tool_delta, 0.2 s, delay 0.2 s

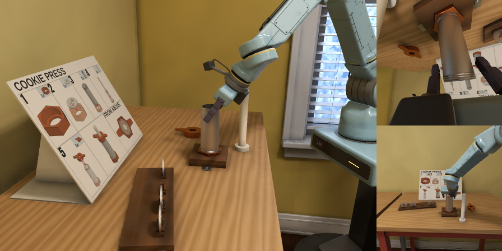R 77 260 880, -51 83 21, -36 2 -93, 64. Base. Camera 1256, 0 33 95, 100 0 0

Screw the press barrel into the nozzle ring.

R486501494492545481500 B500500500
